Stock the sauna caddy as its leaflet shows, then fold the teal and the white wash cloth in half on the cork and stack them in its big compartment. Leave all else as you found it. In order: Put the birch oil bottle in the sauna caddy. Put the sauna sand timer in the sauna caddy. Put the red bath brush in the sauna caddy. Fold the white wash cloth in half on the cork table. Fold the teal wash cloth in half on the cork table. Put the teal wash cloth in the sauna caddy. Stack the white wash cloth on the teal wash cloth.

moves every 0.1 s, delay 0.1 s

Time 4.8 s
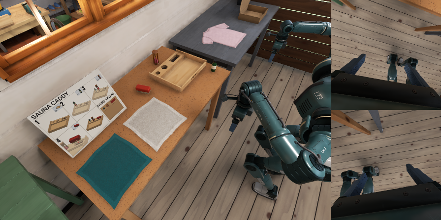C552 R681696513500600500556500583110e754645497 L574677368500600500555500583110e594634296

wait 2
R500500501500500501500
R499500502500501502500
R499499504499502503500e504503499
R498499505499502505500e506505498
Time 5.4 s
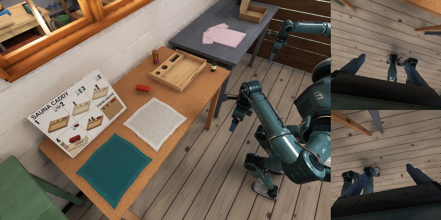C552 R681695514497600500558502582110e755646497 L574677368500600500555500583110e594634296

R497499505499502506500e507508498
R496500506499502507500e506511499
R495499506498502508500e507513499
R493499507498502510500e507516499
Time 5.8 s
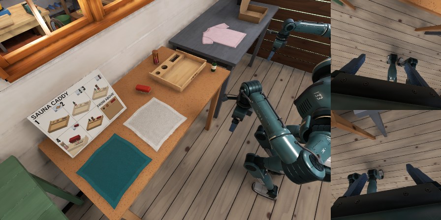C552 R679695516486599498559510580110e758650496 L574677368500600500555500583110e594634296

R490499507498502510500e505517500
R486499506498501511500e503518501
R484498505498500511500e501518502
R480497505499499512500e497517504
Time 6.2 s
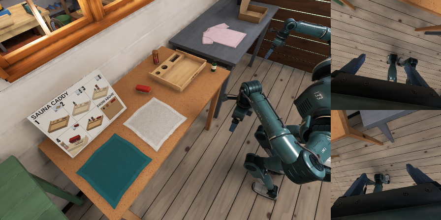C552 R674694519470595495558522579110e759658497 L574677368500600500555500583110e594634296

R478496503499499512500e493517504
R475494502499498512500e492518506
R473492501499497511500e488515506 Le501498500
R471491500500496511500e486511507
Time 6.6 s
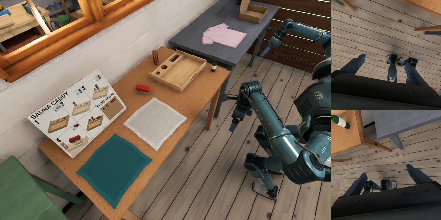C552 R664692520455589493551532580110e756665499 L574677368500600500555500583110e594634296

R469487498500495511500e485510508
R469486497501495510500e483507508
R472486496502496508500e484505507
R473486496502496508500e483502507
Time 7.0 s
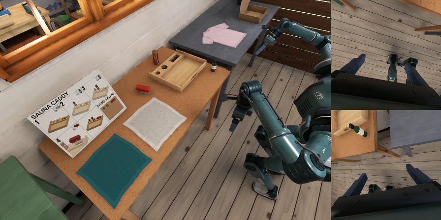C552 R651687519443582490540538584110e748669502 L574677368500600500555500583110e594634296

R475486496502496507500e485500506
R478486495502496506500e487498505
R481487495502496505500e489498504
R484489496502497504500e488497504
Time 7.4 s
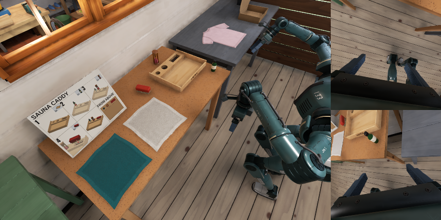C552 R641681517437577489531538587110e742668504 L574677368500600500555500583110e594634296

R488491497502498503500e491496503
R491493497502498502500
R495495498
hold
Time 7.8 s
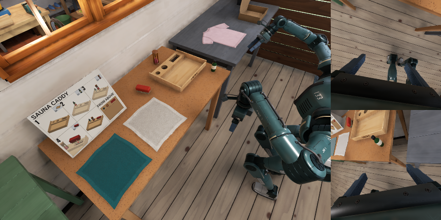C552 R637678516435575489528537589110e739668505 L574677368500600500555500583110e594634296

R500500500500500501500
R500500500
R500500500
hold
R499501500
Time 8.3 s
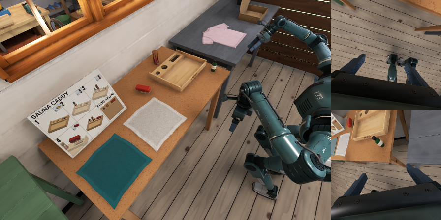C552 R637677516434575489527537589110e739668505 L574677368500600500555500583110e594634296

R494503501499500499500
R487507502498500498500e485500504
R479511502497500497500e477500505
R473514501496500496500e471501505
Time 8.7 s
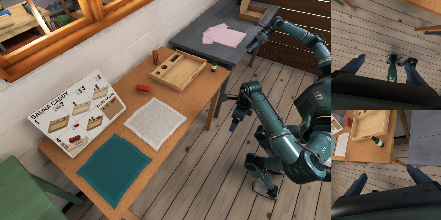C552 R631680517436576487528539588110e733668507 L574677368500600500555500583110e594634296

R466518499496500494500e462499505
R461520497498499492500e456497503
R458519495500499491500e450492501 Le499502500
R457518495502500490500e448488497 Le499503501
